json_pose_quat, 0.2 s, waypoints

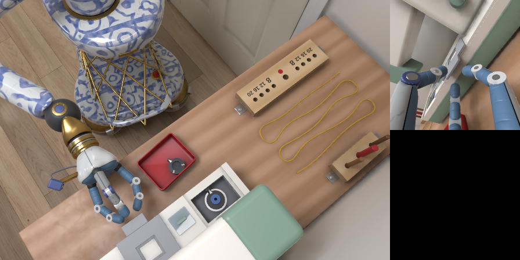R 656 -88 73, 97 24 -4, -4 1 -100, 30, tips 0 -23 147, 20 11 147, -20 12 146. Base. Camera 754 21 747, -29 12 -95, 38 92 0
{"arm": {"position": [0.656, -0.088, 0.073], "rotation": [0.549, -0.565, 0.449, -0.422], "gripper": 0.030, "thumb": [0.000, -0.023, 0.147], "index": [0.020, 0.011, 0.147], "middle": [-0.020, 0.012, 0.146]}, "base": [0.000, 0.000, 0.000]}

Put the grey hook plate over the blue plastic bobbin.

{"arm": {"position": [0.675, -0.083, 0.076]}}
